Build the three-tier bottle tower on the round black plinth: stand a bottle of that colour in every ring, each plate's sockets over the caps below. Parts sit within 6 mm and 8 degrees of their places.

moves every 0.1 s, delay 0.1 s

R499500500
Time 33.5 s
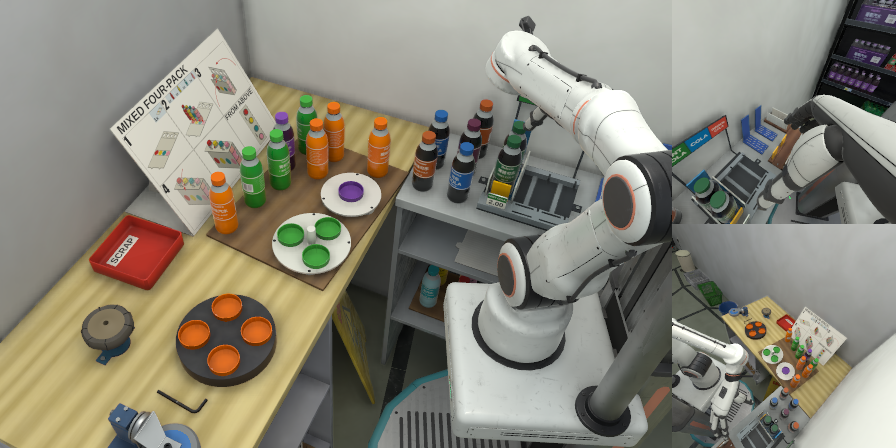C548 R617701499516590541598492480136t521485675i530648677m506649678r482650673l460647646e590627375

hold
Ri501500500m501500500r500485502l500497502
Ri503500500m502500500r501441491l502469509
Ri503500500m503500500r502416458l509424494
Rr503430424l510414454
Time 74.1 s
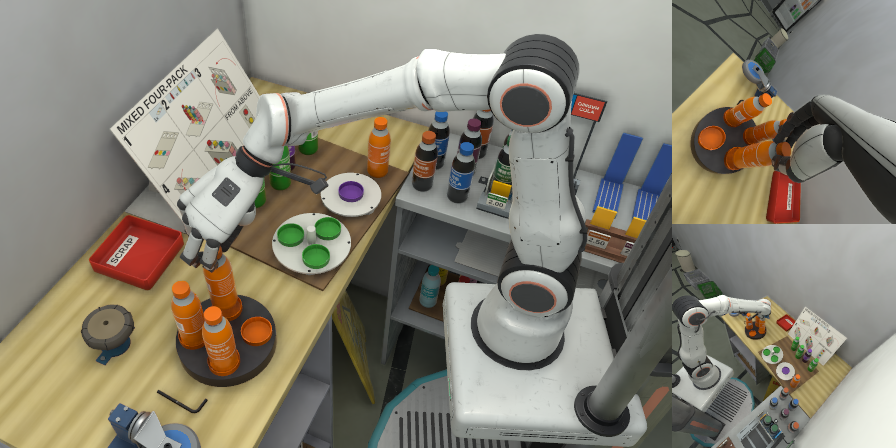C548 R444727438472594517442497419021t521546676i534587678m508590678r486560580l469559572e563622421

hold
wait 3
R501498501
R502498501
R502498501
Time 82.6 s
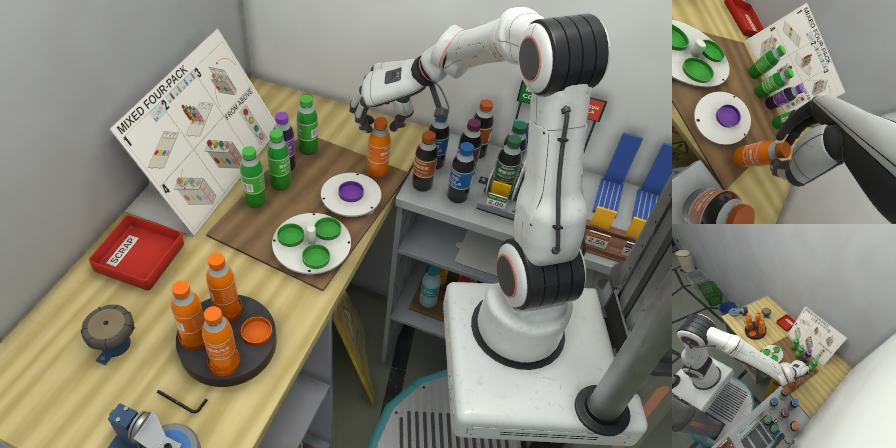C548 R526738547502594533401497512041t521536677i533598678m509598678r486557593l469556584e578624441

Rt500508500i500494500m500493500
Rt500513500i500489500m500488500
Rt500514500i500487500m500487500
Rt500504500m500496500
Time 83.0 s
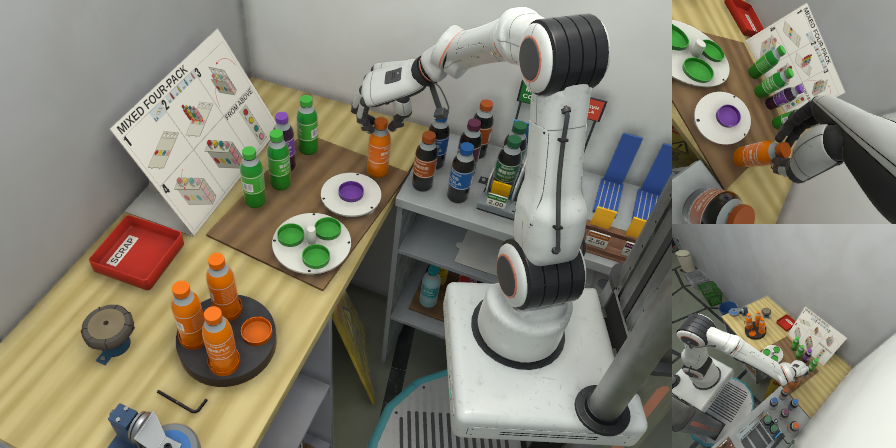C548 R526738547502594533401497512024t521544678i534589679m509590679r486557594l469556585e578624441

Rt501509497i499498499m500496497r500500498l501500499
Rt502520493i498495497m500492495r500500496l501500496
Rt502521493r500500496
Rt502520494i499490497m499488496r500500496l501501496
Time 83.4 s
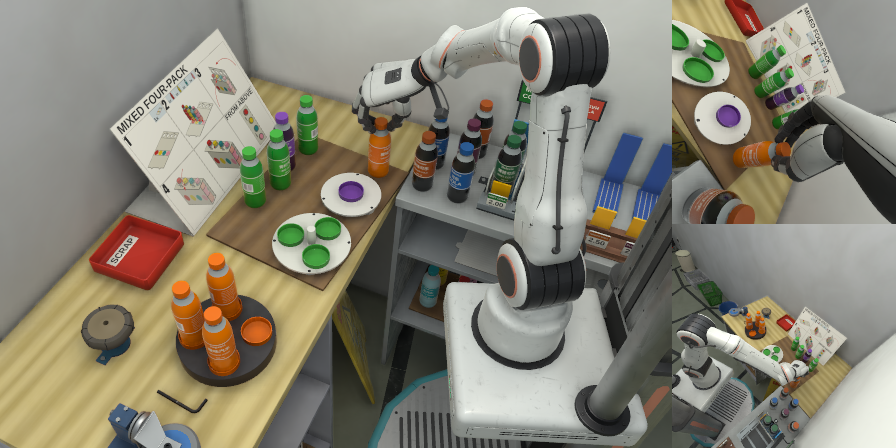C548 R526738547502594533401497512022t522547676i533590678m509590678r486557590l470556581e578624441

R500496499t501518494r500500496l501501496
R500491499r500501496
R500483499t501520494m500488495r500501496l500501497
R500477499t501523493i498489497m500487495r500501496l500501497
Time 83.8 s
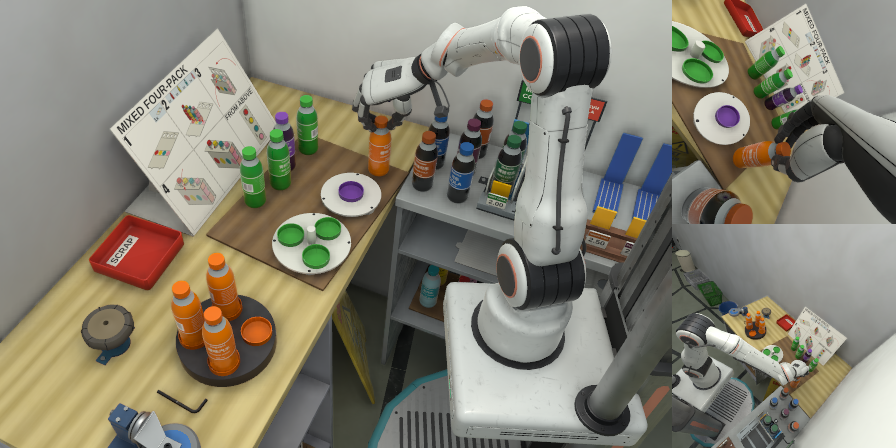C548 R526735547502594533401497512021t522546676i534588678m508589678r486558585l470557577e578623439

R500477499t501526491i498488496m500486494r499501496l500501497
R500481499t501527491m500485494r499501496l500501497
R500489499r499501497
Rr500502498l500501498
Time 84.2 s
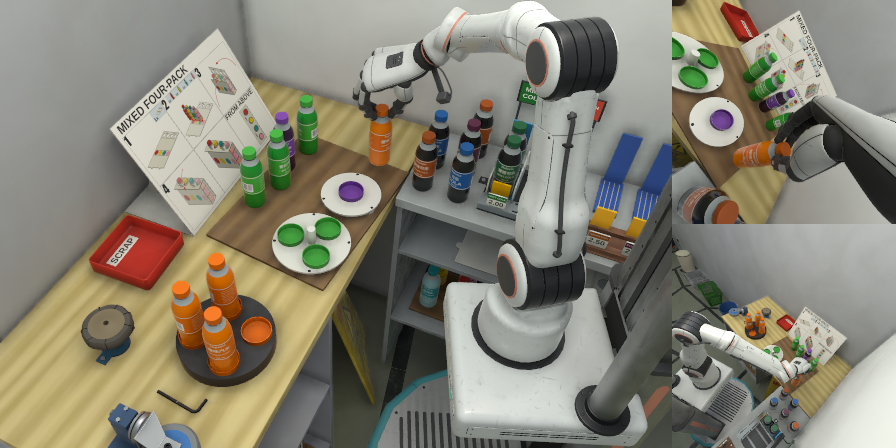C548 R526728547502594533401497512021t522546677i534588678m509589678r486558581l469559573e579622436

hold
hold
R499492497r499502499
R497486494
R492481485500499500500
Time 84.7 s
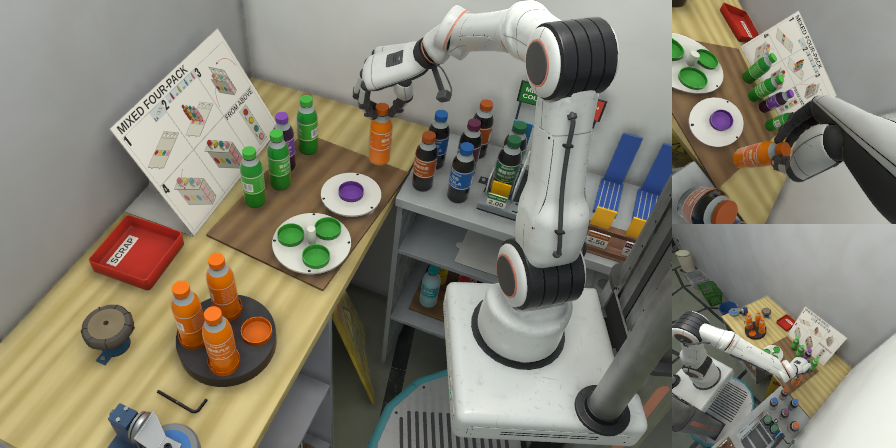C548 R526725546502594533401497512021t522546677i534588678m509589678r485561579l469559572e579622434

R487481474500497500500
R481483463500494500500
R478486456500491500500
R476491452499489500500
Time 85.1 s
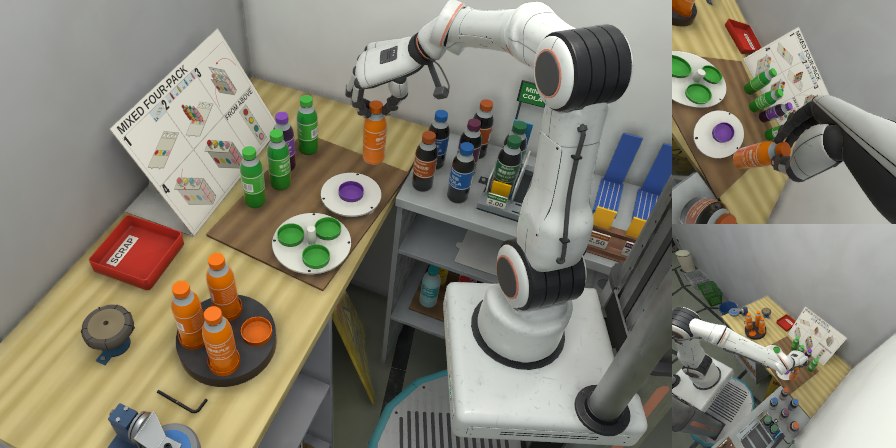C548 R519719534499594534400497506021t522546677i534588678m509589678r485561579l469559572e581619423

R476494452499488500500
R475497451499487501500
R475497451498487501500
R475498452498488500500
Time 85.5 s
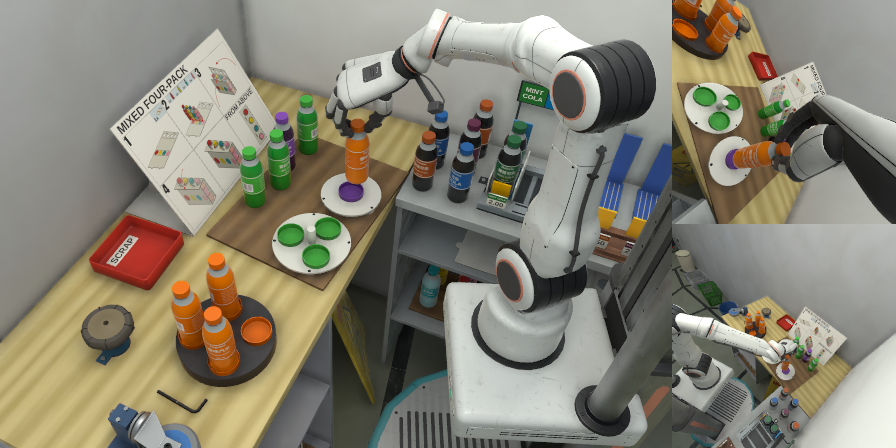C548 R509717514494594533401497488021t522546677i534587678m509589679r485561579l469559572e584619413

R475498451499487500500
R476498453499487501500
R475498452498487501500
R475498451498488500500
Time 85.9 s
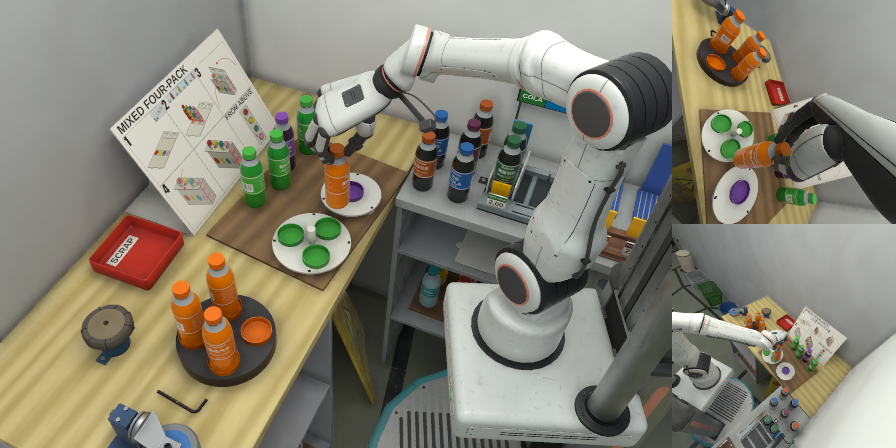C548 R498717493488594531405498470021t522546677i534587678m509589679r485561579l469559572e588619407

R475498452499488500500
R475498453499487501500
R475498453498487501500
R476497453498488501500
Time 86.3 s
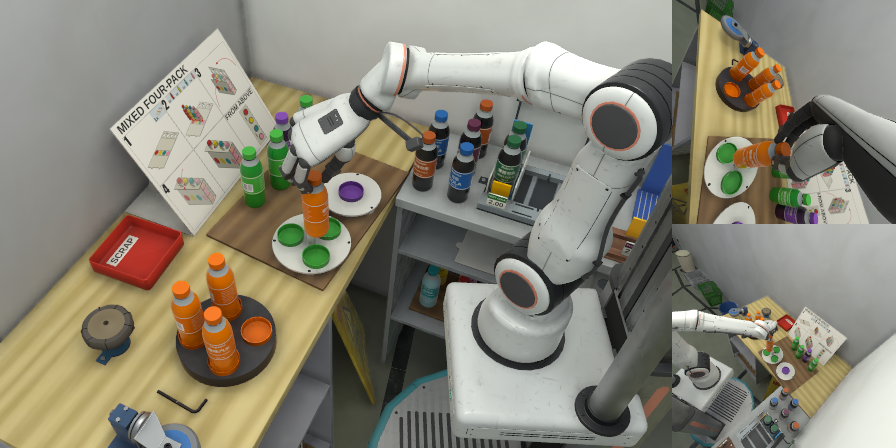C548 R487716472483594528412499453021t522546677i534587678m509589679r485561579l469559572e592620405

R475497452498487501500
R475498452498487501500
R475499453498488501500
R474501453499487501500
